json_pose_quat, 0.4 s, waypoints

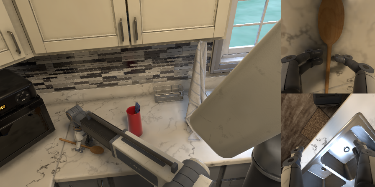R 663 -12 171, 0 0 -100, 0 100 0, 126, tips 0 -75 146, 12 74 147, -12 74 147. L 51 779 4, 0 1 -100, -95 -32 0, 25, tips 0 23 130, 12 -20 130, -12 -19 131. Camera -279 15 870, 59 57 -57, 65 -75 -7
{"right": {"position": [0.663, -0.012, 0.171], "rotation": [0.001, 0.000, -1.000, 0.001], "gripper": 0.126, "thumb": [0.000, -0.075, 0.146], "index": [0.012, 0.074, 0.147], "middle": [-0.012, 0.074, 0.147]}, "left": {"position": [0.051, 0.779, 0.004], "rotation": [0.002, -0.813, 0.582, 0.001], "gripper": 0.025, "thumb": [0.000, 0.023, 0.130], "index": [0.012, -0.020, 0.130], "middle": [-0.012, -0.019, 0.131]}}

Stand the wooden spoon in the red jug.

{"right": {"position": [0.663, -0.013, 0.171]}, "left": {"position": [0.051, 0.779, -0.003], "rotation": [0.003, -0.814, 0.581, 0.002], "gripper": 0.018, "thumb": [0.000, 0.019, 0.128], "index": [0.012, -0.018, 0.130], "middle": [-0.012, -0.017, 0.130]}}
